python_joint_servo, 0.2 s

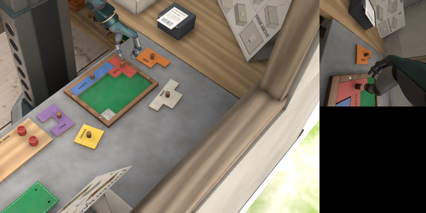R joints -17 75 133 -74 -41, 386 90 69, 34 -31 -89, 66 75 0, 26, tips 15 26 124, 24 67 126, 7 67 125. Torso joints 878. Base. Camera 1254 -688 1311, -39 45 -80, 69 72 7
arm.servo_j([-0.303, 1.318, 2.328, -1.283, -0.715])
arm.gripper.move(0.026)
arm.move_thumb(0.015, 0.026, 0.124)
arm.move_index(0.024, 0.067, 0.126)
arm.move_middle(0.007, 0.067, 0.125)
torso.move(0.878)
base.move(0.000, 0.000, 0.000)

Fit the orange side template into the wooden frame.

arm.servo_j([-0.397, 1.229, 2.315, -1.173, -0.710])
arm.move_thumb(0.015, 0.027, 0.124)
